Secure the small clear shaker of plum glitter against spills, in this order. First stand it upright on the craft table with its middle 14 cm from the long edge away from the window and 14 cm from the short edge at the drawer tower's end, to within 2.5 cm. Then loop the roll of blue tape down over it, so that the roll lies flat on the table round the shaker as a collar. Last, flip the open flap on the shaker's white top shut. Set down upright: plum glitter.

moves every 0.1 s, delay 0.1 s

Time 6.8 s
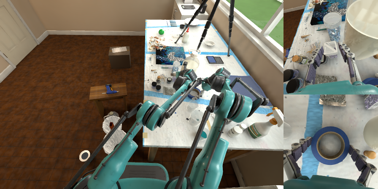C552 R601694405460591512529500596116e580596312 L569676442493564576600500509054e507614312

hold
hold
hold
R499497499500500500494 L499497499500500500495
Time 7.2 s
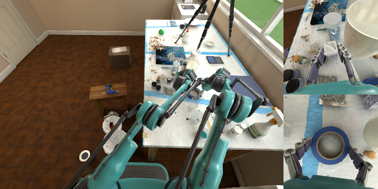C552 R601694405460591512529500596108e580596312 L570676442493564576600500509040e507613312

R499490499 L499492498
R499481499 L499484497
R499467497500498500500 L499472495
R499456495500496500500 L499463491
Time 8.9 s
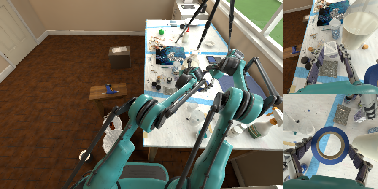C552 R601662399458591501503500600108e576585305 L568658425493565576600500509040e502588300

L491498477
L485498460500502500500
L480497447500502500500
L477497437500502500500
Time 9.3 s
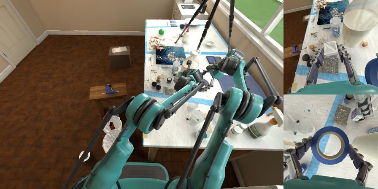C552 R601662399458591501503500600108e576585305 L565658419494564576600500508040e500583296

R498498498 L474498433500502500500
R494498495 L474498431500502501500
R489498490 L473499431499503501500
R481497483 L473498430
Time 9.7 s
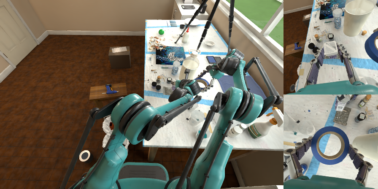C552 R600662398458591501503500600108e576585305 L558658399497564577600499505040e493569285

R474497477 L473499430499503500500
R467497471 L473501430
R463498467 L473504431500503500500
R461498465 L474509432
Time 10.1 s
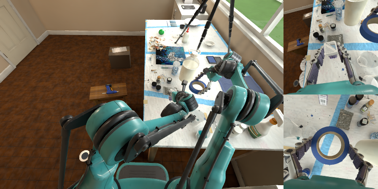C552 R593662392458591502504500600108e572577300 L550658376499564577600500501040e485560273

R460498464 L474514433500502500500
R460498464 L475520434499502500500
R461498465 L476525437499502500500
R463498468 L481531449
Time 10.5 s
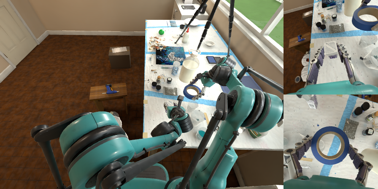C552 R581662381458591502504500600108e565567291 L542662355501563577600500498040e479556264

R468498472 L486534463499501501500
R475498478 L492530479
R482498484 L496523490
R489498490 L498513496
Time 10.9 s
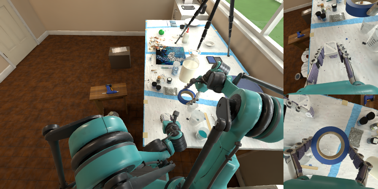C552 R570662372458591502504500600108e559561283 L537673341503563577600500497040e484557264

hold
hold
L499499499
hold
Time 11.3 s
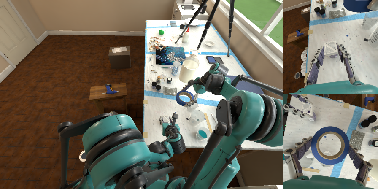C552 R567662370458591501503500600108e558560281 L536676340502564577600500497040e487559265

hold
L499499499500500500524
hold
hold
hold
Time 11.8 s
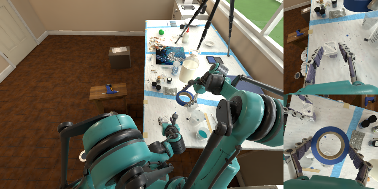C552 R567662370458591501503500600108e558560281 L536676340502564577600500497064e487559265

hold
hold
L499495495
L499489488
L496479477
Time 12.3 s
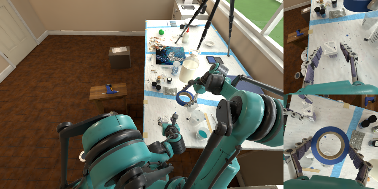C552 R567662370458591501503500600108e558560281 L536676339502564577600500497064e487559265

L492469467
R495497495 L479464468500500500504
R488497489 L462465479
R476498479 L447469492500500499508
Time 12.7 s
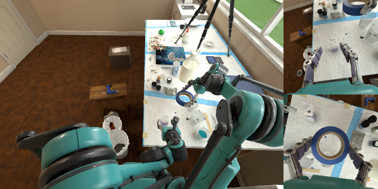C552 R567662369458591501503500600108e558560281 L532667331502564576600501497066e476554257

R464498469 L438472501
R456498460 L434474506501500500503
R451498455 L433475507
R450498453 L434476507501500500503
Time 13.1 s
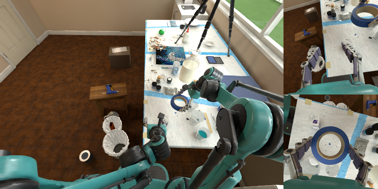C552 R556662360458591502504500600108e554556274 L514658331503565576600500497076e452550245

R450498455 L437477507
R457498460 L445480506
R466498468 L457483504
R478499479 L471488503
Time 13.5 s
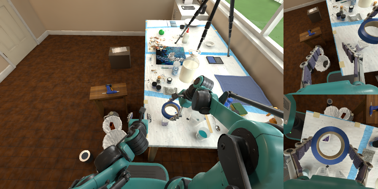C552 R541662346459591502504500600108e548552261 L494651334503565576600499496079e431556225

R489499489
hold
L498498500
hold
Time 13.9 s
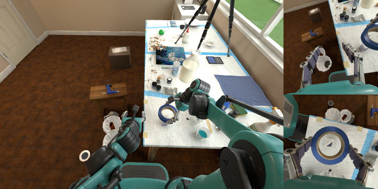C552 R536662342458591501503500600108e546551256 L489649335503565576600500497079e428561216

hold
hold
hold
L500499499
R500499499
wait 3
R500507499
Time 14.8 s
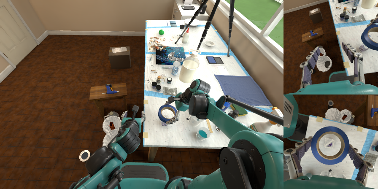C552 R536662342458591501503500600108e546551256 L489649335503564576600500497079e427561216

R500518499
R500530499
R500539500
R500544499
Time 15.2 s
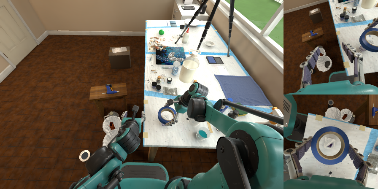C552 R536669342458591501503500600108e547552260 L489649335503564576600500497079e427561216

R500547499
R500546499 L500499499
R500543499
R500534499
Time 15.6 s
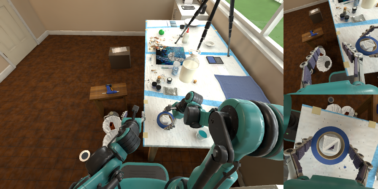C552 R536685342458591502503500600108e549556274 L489649334503564576600500497079e427561216

R500525499
R500515499
R500507499501500500510
R500502499
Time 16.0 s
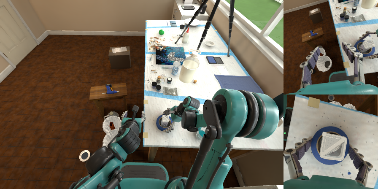C552 R536693342458591501503500600108e551560284 L489649334503564576600500497079e427561216

hold
hold
hold
hold
R500487499499503498500
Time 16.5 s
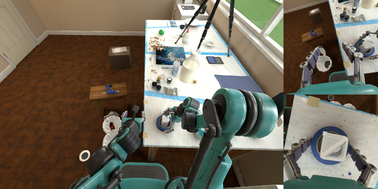C552 R536694342458591502503499600116e552561285 L489649334503564576600500497079e427561216

R500474499498507496500
R498457497497511494500
R496445496496515492500
R494438494496517491500
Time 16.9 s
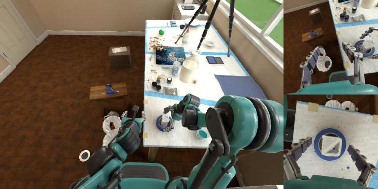C552 R536685342462592503511502599116e549557277 L489649334503564576600500497079e427560216

R493437493496519490500
R494449493496519490500
R495465494496520490500
R496480496496520490500
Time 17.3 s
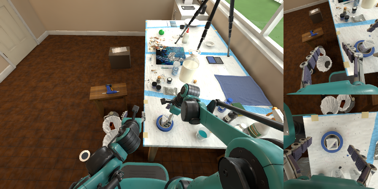C552 R535667340474596504532504595116e544551254 L489649335503564576600500497079e428560216

R497488497496520490500
R498492497496520490500
R498494497496519490460
R498495497496519490460
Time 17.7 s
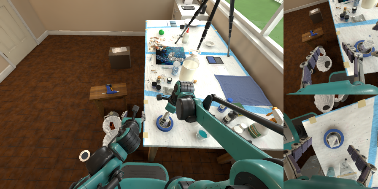C552 R534663339486599504553504585116e543550247 L489649335503564576600500497079e428560216

R498496497496519490460
R498497497496516491460
R499497497497512493460
R499498498498508496460
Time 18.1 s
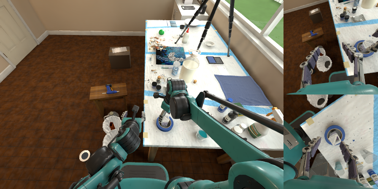C552 R533662339498600501569501572065e543550247 L489649335503564576600500497079e428560216

R500498498499504498460
R500498499500501500482
R500498499500500500484
hold
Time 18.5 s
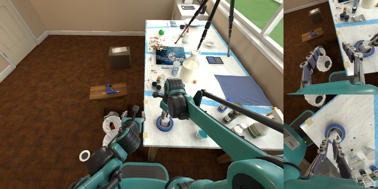C552 R533662339500600500573500568011e543550248 L489649335503564576600500497079e428560216

R500499499
hold
R500500499
R501506500
R503513502
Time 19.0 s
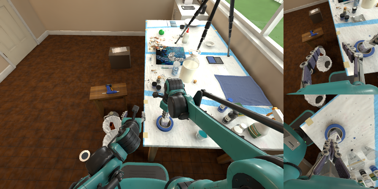C552 R533662339500600500573500569000e543550248 L489649335503564576600500497079e428560216

R506515505
R509512508
R511507509
R511505509
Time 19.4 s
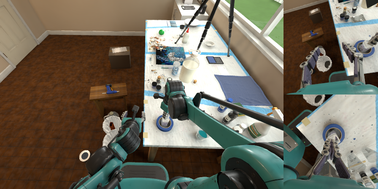C552 R535667341500600500573500568000e543551252 L489649335503564576600500497079e428560216

R510504508
R509505508
R506506505
R503507502
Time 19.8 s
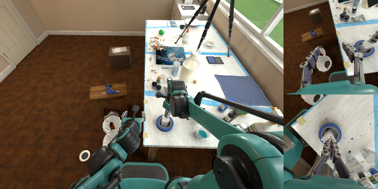C552 R538669343500600500573500569000e543551256 L489649335503564576600500497079e428560216

R501508500
R501510499
hold
R501509500
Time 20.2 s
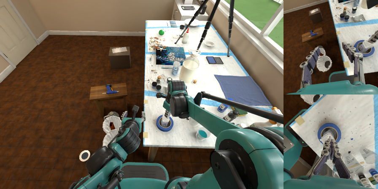C552 R539670344500600500573500569000e543551259 L489649335503564577600500497079e428560217

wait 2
R501501500
R502492500500500500510
R505479498500500500504
R510466495500500500540
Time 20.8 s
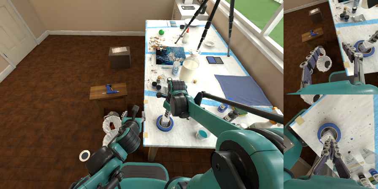C552 R539669344500600500573500569000e543551258 L489649335503565576600500497079e428560216

R521459489500500500540
R531459484500500500540
R536462482500500500540
R536466482500500500540
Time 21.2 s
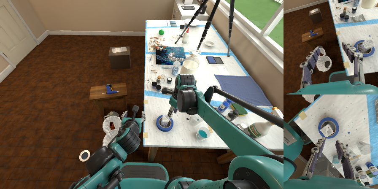C552 R546657341500600500573501569051e544550248 L489649335503564576600500497079e428561216

R530473485501500499524
R522480489
R513487493500500499500
hold
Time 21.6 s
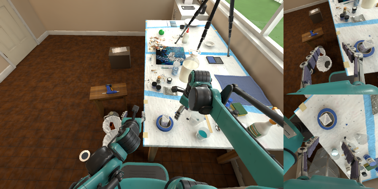C552 R555649337500600500573500569080e543550238 L489649335503564576600500497079e428560216

hold
hold
hold
hold
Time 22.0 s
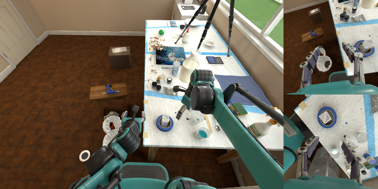C552 R556648336500600500573500569080e542551237 L489649335503564576600500497079e428560216

hold
hold
hold
hold
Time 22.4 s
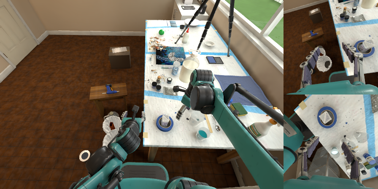C552 R556648336500600500573500569080e542551237 L489649335503564576600500497079e428560216

hold
hold
hold
hold
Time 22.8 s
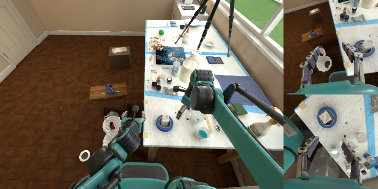C552 R556648336500600500573500569080e542551237 L489649335503564576600500497079e428560216

done
